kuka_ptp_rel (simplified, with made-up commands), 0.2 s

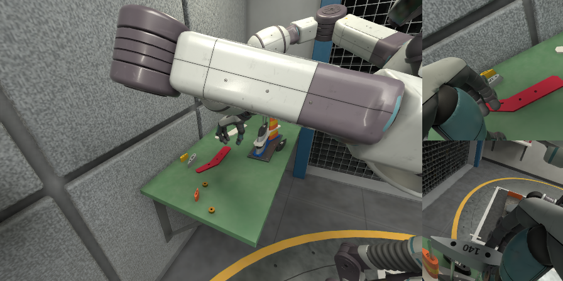R joints 141 30 -119 95 127 -111 -131, 635 -196 1104, 6 -27 -96, -97 -23 1, 21, tips 21 39 152, 34 81 154, 9 80 153. L joints 139 36 -123 129 53 -71 120, 633 60 990, 4 -12 -99, -96 -26 0, 37, tips 22 -29 153, 34 -86 155, 9 -87 154. Torso joints 456. Base. Camera 137 640 1422, 65 -59 -49, -70 -71 -8

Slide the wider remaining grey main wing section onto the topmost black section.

R: PTP_REL {A1 -0.24, A2 -0.07, A3 -0.12, A4 -0.26, A5 0.43, A6 0.24, A7 1.10}
R: GRIP(6.3)
L: GRIP(36.5)
